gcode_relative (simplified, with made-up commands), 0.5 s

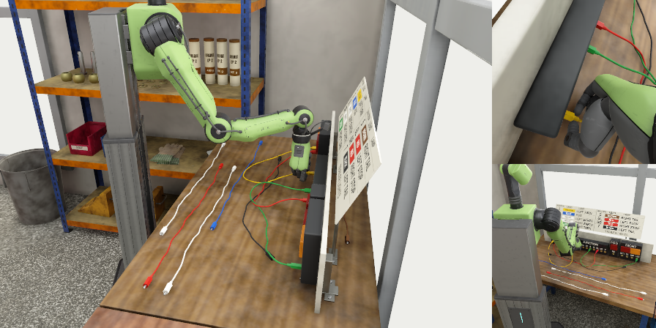R 549 -221 36, 30 43 -85, -41 -75 -52, 4, tips 18 33 106, 18 60 108, 7 43 70, -10 40 65. Base. Camera 200 -1469 697, 9 89 -44, 99 -10 0

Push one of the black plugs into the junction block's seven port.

G91 G1 X-25.0 Y-31.6 Z24.7 A-3.4 B-1.7 C-3.9 S7.5
M100 (thumb) -0.4 -1.7 0.1
M100 (index) 0.7 1.6 0.1
M100 (middle) 0.0 0.1 3.1
